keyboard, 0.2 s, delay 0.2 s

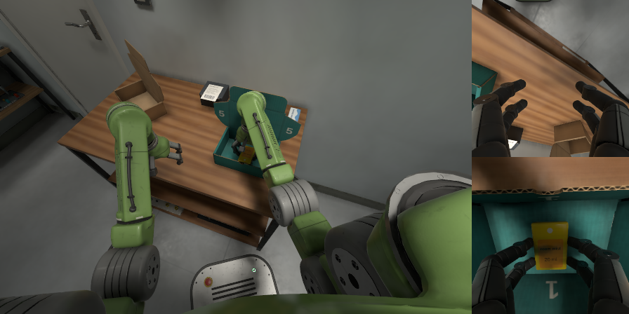R 50 649 456, 0 100 0, -94 0 34, 50, tips 18 -32 146, 18 33 146, -18 34 146, -18 -32 146. L -245 547 355, -5 97 25, -98 0 -19, 78, tips 18 47 146, 18 -47 146, -18 -47 146, -18 47 146. Base. Head -12 56. Camera 1478, 0 83 56, 100 0 0

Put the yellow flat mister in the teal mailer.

R> r2 z3 thumb 0 -2 0 index 0 4 0 middle 0 4 0 ring 0 -4 0
